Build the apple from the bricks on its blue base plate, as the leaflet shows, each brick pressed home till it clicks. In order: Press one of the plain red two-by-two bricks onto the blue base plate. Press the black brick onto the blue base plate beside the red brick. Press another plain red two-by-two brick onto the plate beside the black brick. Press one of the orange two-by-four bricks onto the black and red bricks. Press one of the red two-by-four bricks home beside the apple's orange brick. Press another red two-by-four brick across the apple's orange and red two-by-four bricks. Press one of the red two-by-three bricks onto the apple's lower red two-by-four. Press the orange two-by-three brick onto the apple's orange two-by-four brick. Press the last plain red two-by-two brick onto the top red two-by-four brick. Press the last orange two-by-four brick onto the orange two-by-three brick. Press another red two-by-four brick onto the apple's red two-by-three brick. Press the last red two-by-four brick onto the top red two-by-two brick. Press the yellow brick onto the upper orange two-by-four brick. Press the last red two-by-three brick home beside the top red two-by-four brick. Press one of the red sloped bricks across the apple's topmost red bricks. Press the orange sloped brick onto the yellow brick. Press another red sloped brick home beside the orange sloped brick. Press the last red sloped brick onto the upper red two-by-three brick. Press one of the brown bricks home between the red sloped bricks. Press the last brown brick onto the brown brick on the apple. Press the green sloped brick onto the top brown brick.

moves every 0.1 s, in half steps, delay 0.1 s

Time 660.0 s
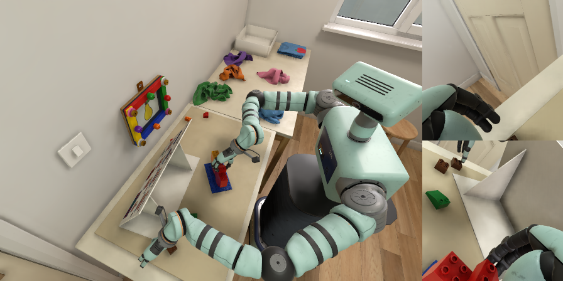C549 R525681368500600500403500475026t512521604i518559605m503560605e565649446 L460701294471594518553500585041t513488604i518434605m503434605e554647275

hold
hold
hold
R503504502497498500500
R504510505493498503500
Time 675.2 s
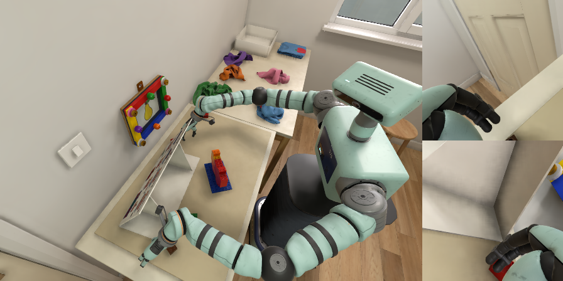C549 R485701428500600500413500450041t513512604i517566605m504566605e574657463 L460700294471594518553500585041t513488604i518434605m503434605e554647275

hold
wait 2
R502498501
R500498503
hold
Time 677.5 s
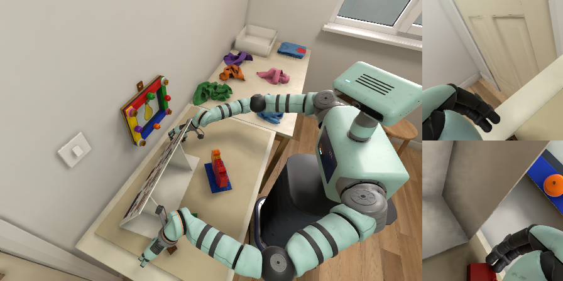C549 R470706426479598499402479497041t513512604i517566605m504566605e571662455 L460700294471594518553500585041t513488604i518434605m503434605e554647275

hold
hold
Rm500500502
hold
R509506504
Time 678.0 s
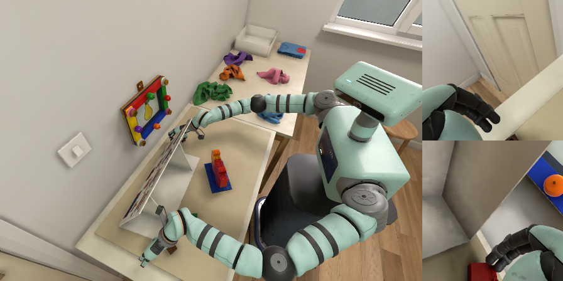C549 R470706426478597500403478497041t513512604i517566605m504566604e572662454 L461700294471594518553500585041t513488604i518434605m503434605e554647275

R514504505
R519506508m499499502
R520506509m499497501
R516504509m499494501e504496508
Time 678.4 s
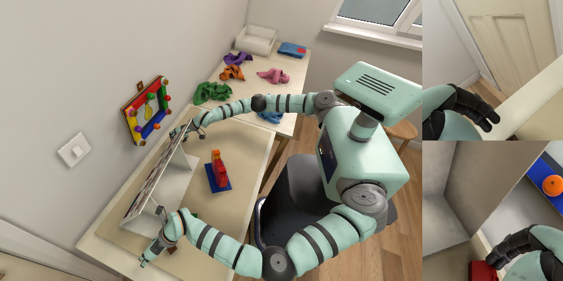C549 R472706426478597499403478496044t513512604i517566605m504571606e573663457 L460701294471594518553500585041t513488604i518434605m503434605e554647275

Rm500493500
R505500503m500494499
hold
Rm500494498
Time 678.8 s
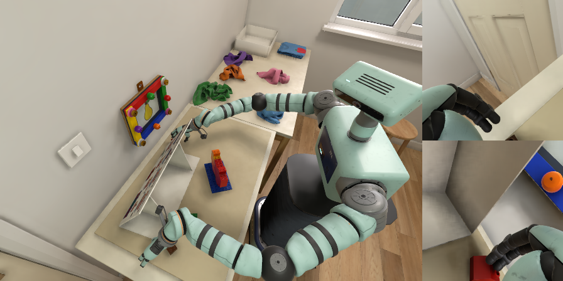C549 R473707427478598500402478496043t513512604i517566605m503569607e574662459 L460700294471594518553500585041t513488604i518434605m503434605e554647275

hold
Rm500495499
hold
R506500502
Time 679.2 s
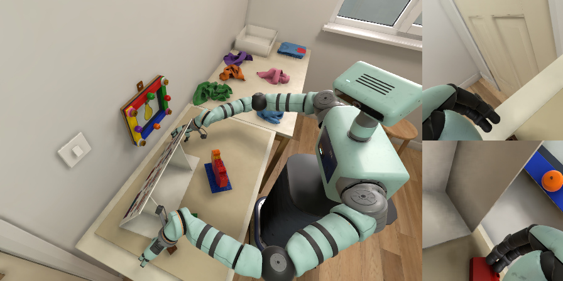C549 R473707427479598500402479497041t513512604i517566605m503566605e574662459 L460700294471594518553500585041t513488604i518434605m503434605e554647275

R517500507
R528500512m500497500
R533500516m500498500
R536500518
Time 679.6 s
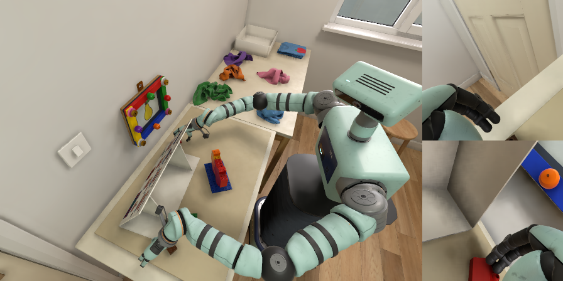C549 R477707429478598500402478497041t513512604i517566605m503564605e576663462 L460700294471594518553500585041t513488604i518434605m503434605e554647275

R539500518m500499500
R539500518m500500501
R535500517
R530498514
